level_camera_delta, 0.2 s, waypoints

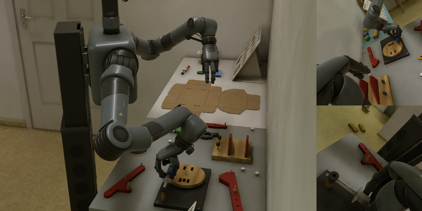R 25 842 1257, 5 100 -1, -97 5 24, 12, tips 17 32 123, 25 61 125, 6 61 124, -14 43 56. L 208 604 1677, 0 100 1, -11 0 99, 96, tips 17 13 122, 29 -106 123, 6 -107 125, -13 -40 67. Base. Camera 907, -1 41 91, 100 1 0

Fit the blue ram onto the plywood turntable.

R499501500500500500488t504525490i499486495m500490496r500500500 L500500500t500500500r500500500 B500500500
